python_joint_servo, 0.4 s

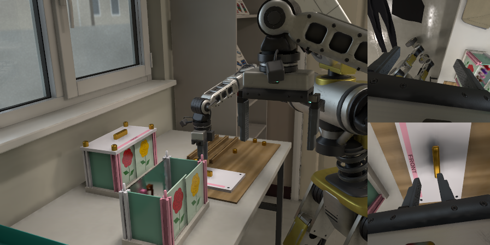R joints 78 92 -95 121 -98 76 67, 307 -398 103, -1 0 -100, -60 -80 0, 33. L joints 134 59 -101 99 -63 112 -92, 379 300 413, 0 0 -100, 71 -71 0, 110. Torso joints 398. Base. Camera 686 859 626, -23 -93 -28, -97 25 -4
right.servo_j([1.368, 1.608, -1.665, 2.112, -1.714, 1.320, 1.167])
right.gripper.move(0.033)
left.servo_j([2.333, 1.031, -1.770, 1.730, -1.100, 1.958, -1.601])
left.gripper.move(0.110)
torso.move(0.398)
base.move(0.000, 0.000, 0.000)

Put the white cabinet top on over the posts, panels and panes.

right.servo_j([1.297, 1.619, -1.719, 2.029, -1.750, 1.192, 1.187])
